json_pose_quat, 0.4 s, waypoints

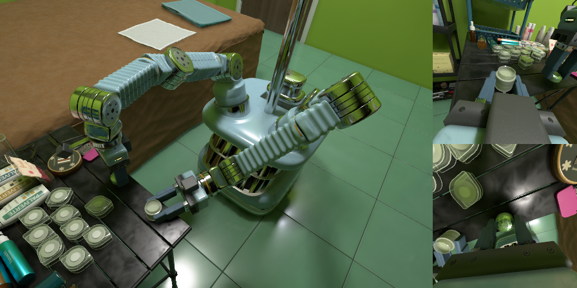R 680 -85 29, 0 0 -100, -21 -98 0, 40. L 681 58 17, 92 -37 -14, -37 -93 0, 38. Camera 863 337 577, -58 -39 -71, -62 78 8
{"right": {"position": [0.680, -0.085, 0.029], "rotation": [0.000, 0.995, -0.103, 0.001], "gripper": 0.040}, "left": {"position": [0.681, 0.058, 0.017], "rotation": [0.125, 0.740, -0.141, 0.645], "gripper": 0.038}}

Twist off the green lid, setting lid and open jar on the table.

{"right": {"position": [0.683, -0.088, 0.020], "rotation": [0.001, 0.995, -0.103, 0.002], "gripper": 0.037}, "left": {"position": [0.680, 0.057, 0.015], "rotation": [0.119, 0.740, -0.139, 0.647], "gripper": 0.062}}
